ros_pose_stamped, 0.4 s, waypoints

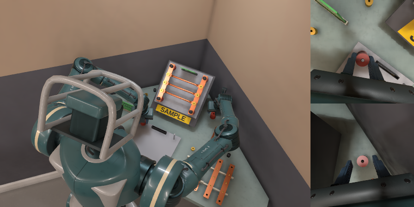R 680 -228 55, 35 15 -93, 40 -91 0, 52. L 440 90 49, 16 7 -98, 41 -91 0, 31. Base. Camera -228 -315 1178, 56 28 -78, 47 -88 2
right_pose: {position: {x: 0.6803, y: -0.2282, z: 0.0549}, orientation: {x: -0.960, y: -0.203, z: -0.188, w: 0.040}}
right_gripper: {position: 0.0521}
left_pose: {position: {x: 0.4402, y: 0.0897, z: 0.0493}, orientation: {x: -0.974, y: -0.206, z: -0.088, w: 0.019}}
left_gripper: {position: 0.0307}
base: {forward: 0.0000, left: 0.0000, turn_left: 0.000}

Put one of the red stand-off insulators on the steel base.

right_pose: {position: {x: 0.6795, y: -0.2270, z: 0.0268}, orientation: {x: -0.960, y: -0.198, z: -0.192, w: 0.042}}
left_pose: {position: {x: 0.4403, y: 0.0897, z: 0.0323}, orientation: {x: -0.974, y: -0.206, z: -0.088, w: 0.018}}
left_gripper: {position: 0.0457}
base: {forward: -0.0001, left: 0.0000, turn_left: 0.000}
